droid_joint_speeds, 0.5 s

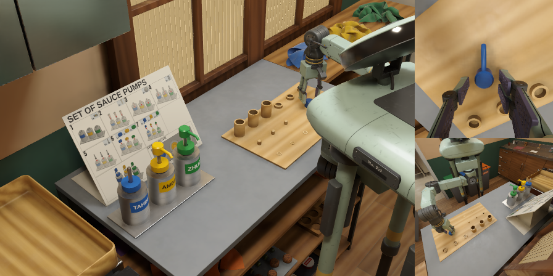R joints 77 99 -80 89 -81 100 -152, 690 -291 53, 0 0 -100, 25 97 0, 49. Torso joints 609. Base. Camera -474 836 1042, 69 -40 -60, -51 -86 -3

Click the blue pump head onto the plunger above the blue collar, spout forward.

[0.01, -0.04, -0.04, 0.03, -0.04, -0.04, 0.01, 0.59, 0.000, 0.000, 0.000, 0.000]
